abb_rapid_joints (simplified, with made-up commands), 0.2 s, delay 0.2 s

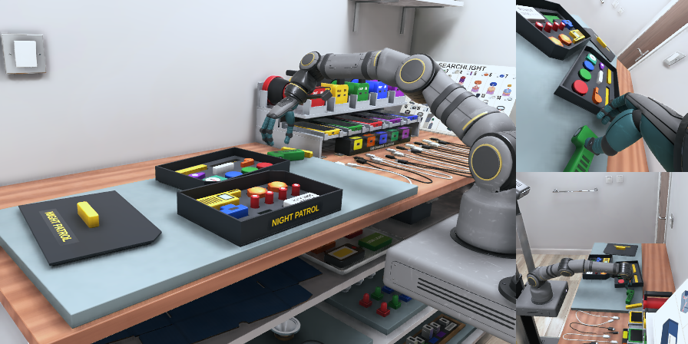R joints 21 56 31 44 12 77 -81, 611 28 87, 0 0 -100, 25 97 0, 36, tips 13 15 104, 18 63 105, 3 64 106. Torso joints 480. Base. Camera -230 896 360, 70 -66 -29, -68 -73 4
MoveAbsJ [20.6,56.0,30.8,44.1,11.6,76.6,-81.4], v10, fine, tool0;
g_MoveTo 35.6;
Set_thumb [13.0,15.2,104.4];
Set_index [17.9,63.3,105.3];
Set_middle [3.2,63.6,105.7];
Set_torso [480.0];
Set_base [0.0,0.0,0.0];

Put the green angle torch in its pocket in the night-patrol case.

MoveAbsJ [21.5,57.2,30.8,47.4,11.7,72.9,-83.5], v80, fine, tool0;
Set_thumb [13.0,15.1,104.4];
Set_index [17.9,63.4,105.3];
Set_middle [3.3,63.5,105.8];
Set_base [0.0,-0.1,0.0];
